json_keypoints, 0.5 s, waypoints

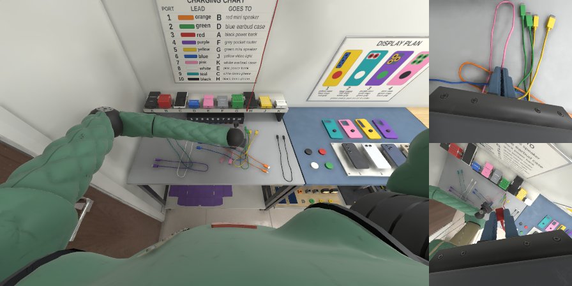R 759 -288 1512, 13 10 -99, 58 -81 0, 15. L 611 -220 836, 43 -25 -87, -49 -87 0, 3. Base. Head -9 54. Camera 137 -17 1549, 57 -9 -82, -16 -99 0
{"right": {"points": [743.4, -299.1, 1630.5, 749.3, -273.4, 1512.1, 769.6, -301.8, 1512.1]}, "left": {"points": [559.2, -190.6, 939.5, 605.6, -230.2, 835.5, 616.9, -210.2, 835.5]}, "base": [0.0, 0.0, 0.000], "head": [-0.164, 0.948]}

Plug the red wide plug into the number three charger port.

{"right": {"points": [743.6, -299.3, 1630.5, 753.7, -279.6, 1512.1, 765.4, -296.0, 1512.1]}, "left": {"points": [559.1, -190.5, 939.4, 605.4, -230.5, 835.6, 617.1, -209.8, 835.5]}}
